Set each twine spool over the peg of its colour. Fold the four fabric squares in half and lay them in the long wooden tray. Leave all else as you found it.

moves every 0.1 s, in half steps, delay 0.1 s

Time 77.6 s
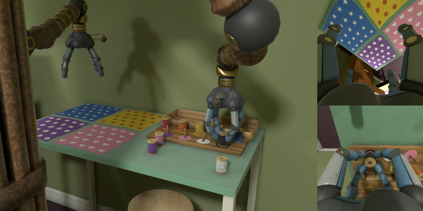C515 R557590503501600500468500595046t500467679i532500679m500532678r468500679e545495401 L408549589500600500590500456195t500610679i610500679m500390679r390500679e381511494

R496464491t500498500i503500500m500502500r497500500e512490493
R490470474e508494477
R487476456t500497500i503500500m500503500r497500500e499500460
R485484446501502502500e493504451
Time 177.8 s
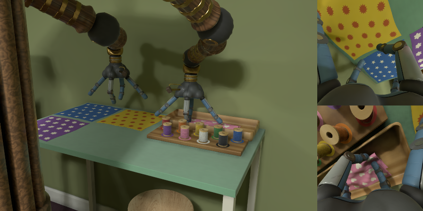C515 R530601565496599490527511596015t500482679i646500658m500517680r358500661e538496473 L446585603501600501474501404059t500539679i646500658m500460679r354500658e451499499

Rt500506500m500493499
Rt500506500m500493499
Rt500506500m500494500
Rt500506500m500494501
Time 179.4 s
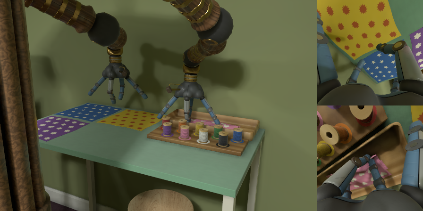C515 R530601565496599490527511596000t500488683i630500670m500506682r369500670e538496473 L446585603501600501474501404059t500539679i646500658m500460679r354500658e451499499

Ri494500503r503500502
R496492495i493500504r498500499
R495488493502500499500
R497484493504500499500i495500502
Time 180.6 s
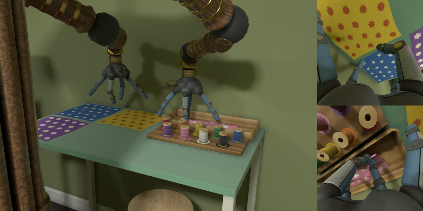C515 R529594562499600497527503596000t500488683i625500673m500506682r369500669e547495465 L446585603501600501474501404059t500539679i646500658m500460679r354500658e451499499

R493490492504500499500r505500503
R496494495i499500500r506500504
Ri498500501m500488494r504500503
Rt500514493r503500502
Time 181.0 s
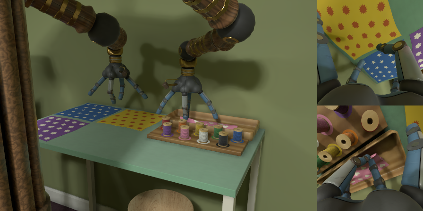C515 R528592561500600500527500596000t500488683i625500672m500506682r374500672e550494462 L446585603501600501474501404059t500539679i646500658m500460679r354500658e451500499

Ri498500501r503500502
Ri498500501
R497498497t500508495i504500498m500494497r496500497
Rt500497496i514500491m500507499r485500490
Rt500493496i516500489m500511496r484500489
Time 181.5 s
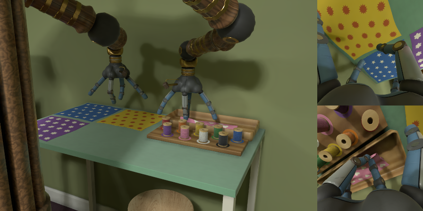C515 R528592561500600500527500596000t500487683i624500673m500506682r376500673e550494462 L446585603501600501474501404059t500539679i646500658m500460679r354500658e451500499

Rt500487498i516500489m500520497r482500487
Rt500490499i511500492m500521499
Rt500495500i507500494m500512501
hold
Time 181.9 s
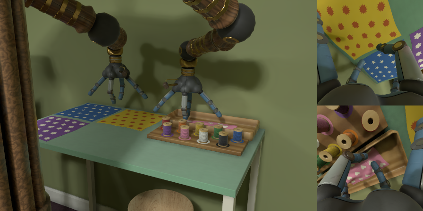C515 R528592561500600500527500596027t500476679i644500659m500523678r355500659e550494462 L446585603501600501474501404059t500539679i646500658m500460679r354500658e451500499

Ri502500498m500499500r499500499
Ri503500497
Ri503500497
Ri505500496
Ri503500497
R497496499t500498500m500502500
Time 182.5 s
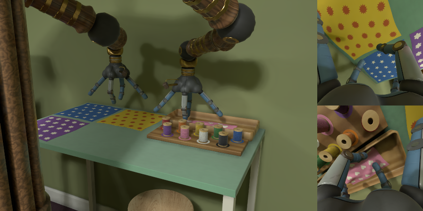C515 R528592561500600500527500596028t500476679i642500661m500524679r354500658e550494462 L446585603501600501474501404059t500539679i646500658m500460679r354500658e451500499

R496490501i505500496
R496480501t500498500i505500496m500503500 L497498499499500503500
R494472502t500498500m500503500
R493466503t500498500i503500497
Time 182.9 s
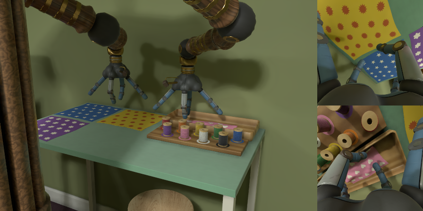C515 R528590561500600500527500596032t500474679i644500659m500526679r354500658e550493462 L446585603500600500473500404059t500539679i646500658m500460679r354500658e451499499

R491470506t500497500m500504500 L497498497500502500500
R490478506m500503500
R480488508t500496500m500504500 L497500499
R470494512500502500500
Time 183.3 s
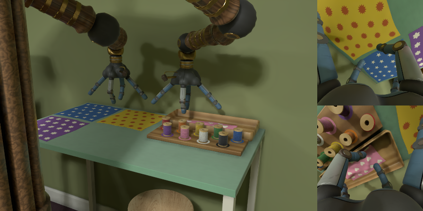C515 R526584563500600500527500596039t500471679i646500658m500529679r354500658e551491463 L446585603500600500473500404059t500539679i646500658m500460679r354500658e451500499

R458498519t500496499m500504500e472496533 L497500499
R445500524 L497500499500502500500
R438498527t500496500m500504500 L497502499
R432498529 L497502499
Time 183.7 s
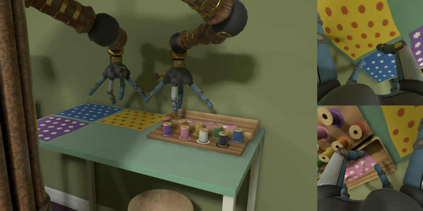C515 R516584567500600500528500596047t500467678i646500658m500533679r354500658e546490468 L446585603499600500472500404059t500539679i646500658m500460679r354500658e451500499

R433500531502502499500t500496500m500504500 L499502498
R435500530t500497500e449498544 L499504498
R441500525t500496500m500504500e453494540 L499504498500502500500
R451500522 L499504498
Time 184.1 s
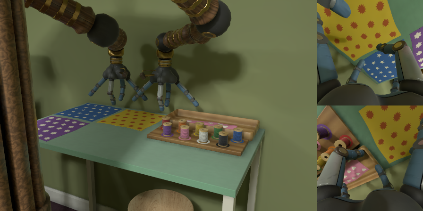C515 R502585574500600500529500596055t500462679i646500658m500537679r354500658e537491477 L446586603499600500472500404059t500539679i646500658m500460679r354500658e450500499

R461506516 L499506498
R468510513500502500500 L499510498
R472518511 L499516498
R470524510 L499520498
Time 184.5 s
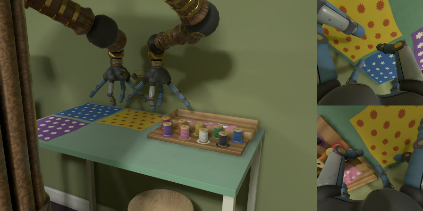C515 R494587578500600500530500596059t500460679i646500658m500539679r354500658e529491482 L446589603499600500471500404059t500539679i646500658m500460679r354500658e450501499

R473526508 L499520498e490502513
R478524509 L499520496500502500500e492502512
R485518506 L499514496
R490512502 L499508498
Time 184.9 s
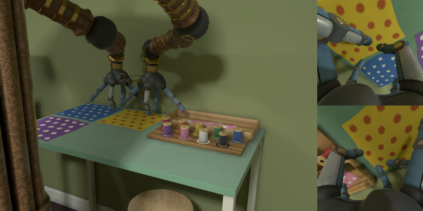C515 R489593581500600500530500596059t500460679i646500658m500539679r354500658e522493485 L446594603499600499470499405059t500539679i646500658m500460679r354500658e449502500

R496504500 L499502498
hold
hold
hold
hold
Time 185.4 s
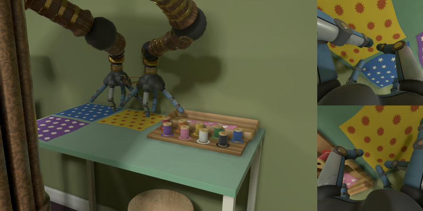C515 R488594581500600500530500596059t500460679i646500658m500539679r354500658e520494486 L446594603499600500470499405059t500539679i646500658m500460679r354500658e448503500

hold
R499498496
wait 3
R499504498 L499504498
R499510496500502500500 L499510498
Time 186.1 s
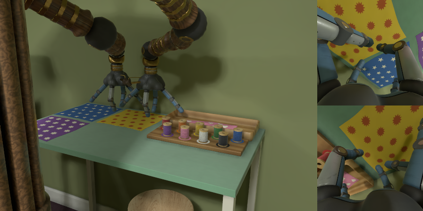C515 R488594581500600500530500596059t500460679i646500658m500539679r354500658e521494485 L446595603499600500470499405059t500539679i646500658m500460679r354500658e448503500

R497516497 L497516499
R497520497 L497520499501502497500
R496524495 L499522498
R496522495502502499500 L499522498
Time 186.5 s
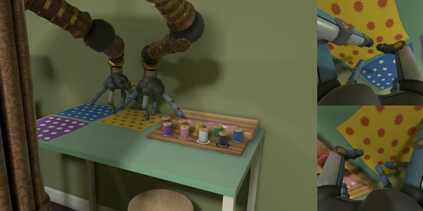C515 R488599581500600500530500595059t500460679i646500658m500539679r354500658e519496485 L446599603500600500469500405059t500539679i646500658m500460679r354500658e447504501

R499518496 L497518499
R499512496e482500509 L497512499
L499504498
R499498498
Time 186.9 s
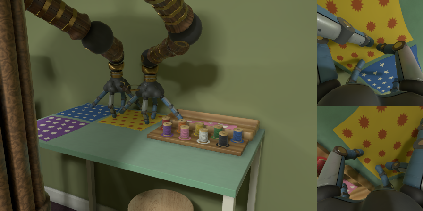C515 R487603581500600500531500595059t500460679i646500658m500539679r354500658e517498485 L446603603500600500469500405059t500539679i646500658m500460679r354500658e445506501

hold
hold
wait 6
R499502498 L499500498
R499506498 L499502496
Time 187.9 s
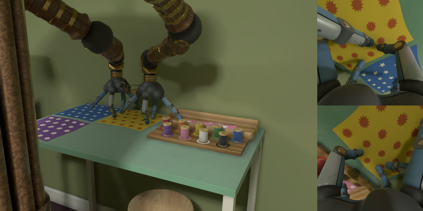C515 R488603581500600500531500595059t500460679i646500658m500539679r354500658e517498485 L446603603500600500469500405059t500539679i646500658m500460679r354500658e445506501

R499506496 L499502496
R499506496
L500502500
Rm501500501
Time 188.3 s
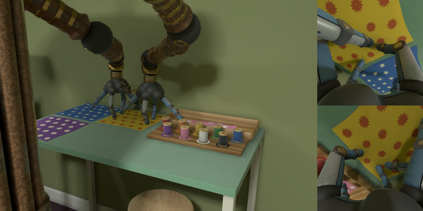C515 R487603581500600500531500595059t500461678i646500658m499540678r354500658e516498486 L446603603500600500469500405059t500539679i646500658m499460679r354500658e445506501

R499506498500502500500 L499502498
L499504498m501499501
Rt500500501
Rm501501501
hold
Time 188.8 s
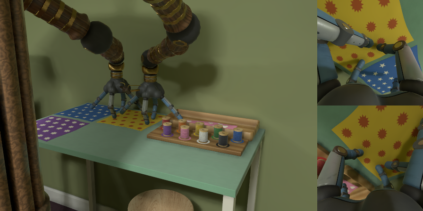C515 R488603581500600500532500595059t500461679i646500658m500539679r354500658e516498486 L446603603500600500469500405059t500540679i646500658m499461679r354500658e445506502

R499506496
hold
Rm501501500
Rt500505500m500495500 Lt500495500m501504501
L499506498m501504500
R497508499t500501500 L499506498500502500500t500494500m500505500
Rt500504498m500495498r501500501 L499508496t500494500m500501500
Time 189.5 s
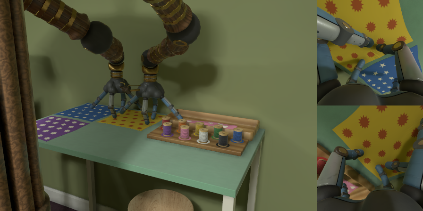C515 R488603581500600500532500595058t500462680i646500658m500539680r354500658e516498486 L446603604500600500469501405055t500537679i646500658m500462679r354500658e445506502

Rt500508497i494500505m500490496r505500505 Lt500494500
R499508496i492500506r507500506 Lt500494499
R499506498i492500506r507500506 Lt500493499
Ri492500506r508500506 L499506498t500494499
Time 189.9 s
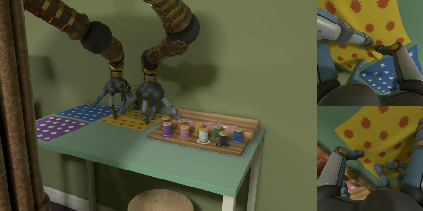C515 R487603580500600499532501595046t500465678i640500662m500530676r360500663e515498486 L446603603500600500469500405050t500531679i646500658m499462679r354500658e444506502

Ri492500506r505500503 Lt500495500m501501500
R499498498500500500500t500498501i509500493m500501503r490500491 L497500499500500500500t500495500
Lt500495500
Ri511500491 L499500498t500495500
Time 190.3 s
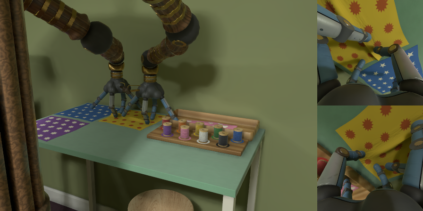C515 R487604580499600499531502595042t500467677i635500666m500529676r369500670e515498486 L446603604500600501469501405044t500526679i646500658m499462679r354500658e445507501

Rm501499502 Lt500494500
Rm501498501 Lt500494500
Rm500497501 Lt500494500
Rm500496500 Lt500494499
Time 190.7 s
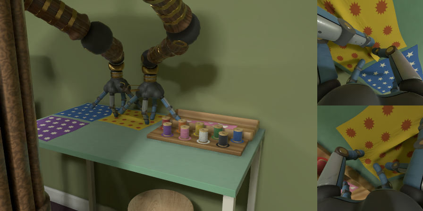C515 R487603580499600499531501595044t500463679i646500657m500528679r360500663e516498486 L446603603500600500469500405037t500519679i646500658m500463679r354500658e445506501

Rm500495500 Lt500494499
R499502496m500495500 Lt500494499
Rt500502499i500500501m500497498 Lt500495500
Rt500506498i496500504m500492496r497500498 Lt500495500
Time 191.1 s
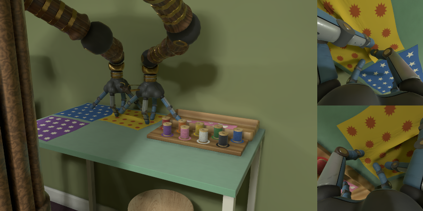C515 R487603581500600500532500595042t500463679i646500657m500526679r360500663e516498486 L447603604500600500469500405030t500513679i646500658m500463679r354500658e445506501

Rt500504500i500500501m500499499r494500495 Lt500495500
Rt500503501m500502501 Lt500495500
Rt500500501 Lt500495500
Rt500502499m500497499r500500499 Lt500494501
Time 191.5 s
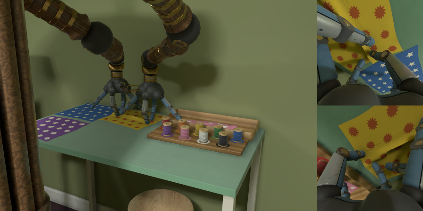C515 R487603580499600499531501595036t500467679i645500659m500523678r355500658e516498486 L447603603500600500469501405025t500507679i646500658m500463679r354500658e445507501

Rt500504498i496500503m500492497r505500504 Lt500495500i499500501m500504499r501500501
Ri493500506r508500506 Lt500494495i495500504m500510497r505500505
Ri492500507r508500506 Lt500495495i493500506r507500506
Rt500502499i495500504r508500506 Li492500506m500507498r507500506
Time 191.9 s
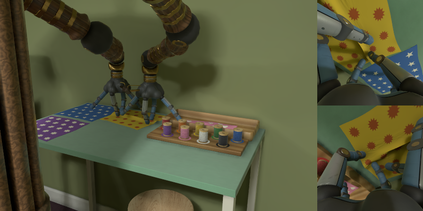C515 R487604580499600499532501595028t500470677i638500665m500517676r360500662e515498486 L447603603500600500469500405012t500500678i643500660m500468677r356500659e445507501

Ri496500503r508500506 Lt500499499i492500506r508500506
Ri497500502m500499500r508500505 Lt500502504i506500495m500499503r492500493
Rt500501500r508500505 Lm500499503
Rr508500505 Lm500501502
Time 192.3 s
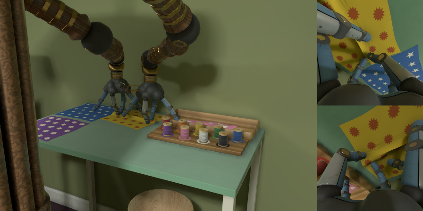C515 R487604580499600499532501595025t500471677i634500668m500516675r368500668e516498486 L447603604500600500469500405007t500500677i637500664m500472677r366500667e445507501

Rt500501500i497500502m500499500r507500504 Lm500504500
Rt500501500i496500502r506500504 Lm500505500
Rt500501502i514500489m500501503r479500485 Lm500505500
Lm500505500
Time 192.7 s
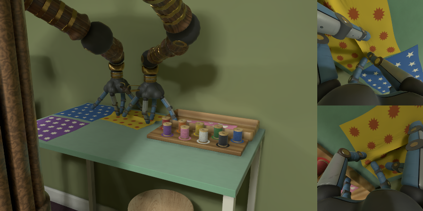C515 R487604580499600499532501595024t500472677i630500670m500516676r377500673e516498486 L447603604500600500469501405006t500500679i646500658m500474679r356500660e445507501

Rt500502502m500500503 Lm500506499
Rt500504501m500497501 Lm500507499
Rt500505500m500496500 Lm500507499
Rt500503500m500495500 Lm500506499
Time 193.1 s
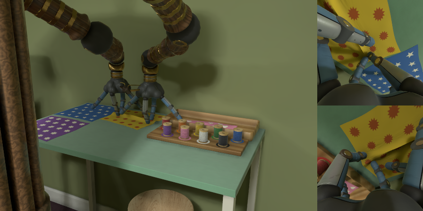C515 R487603580499600499532501595023t500473679i645500658m500516679r355500658e516498486 L447603604500600501469501405003t500501680i646500658m500478679r356500660e445507501

Rt500500499m500494499 Lt500497498i499500501m500506497r499500499
Rt500502499m500498499 Lt500494497i495500504m500509495r502500502
Rt500506498i498500501m500494497r503500503 Li493500506m500509495r506500505
Rt500502500i500500499m500499499r499500500 Li492500506r507500506
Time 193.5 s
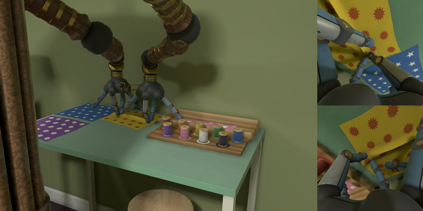C515 R487603581499600499532501595017t500476679i646500658m500512679r354500658e516498486 L447603604500600501469501405001t500501680i645500659m500480679r357500660e445507501

Rt500504501i501500499m500501501 Li492500506r507500505
Rt500503501m500502501r499500499 Li492500506r505500503
Rt500504501 Li492500505r503500502
Rt500505500 Li492500505r506500504
